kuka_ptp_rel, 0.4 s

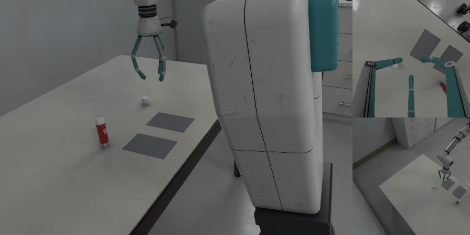R joints -24 120 4 84 -59 63 87, 533 -519 792, -2 1 -100, 0 100 1, 61, tips 0 -36 200, 33 19 200, -33 19 200. Torso joints 210. Base. Camera 16 359 1194, 39 -77 -50, -91 -42 -6

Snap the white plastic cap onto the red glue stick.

PTP_REL {A1 -17.37, A2 4.24, A3 7.05, A4 -15.03, A5 9.03, A6 -2.03, A7 -8.97}
GRIP(57.2)
SET_thumb({thumb_x 0.0, thumb_y -0.6, thumb_z -0.2})
SET_index({index_x -0.8, index_y -0.1, index_z -0.1})
SET_middle({middle_x -0.6, middle_y 0.7, middle_z 0.1})
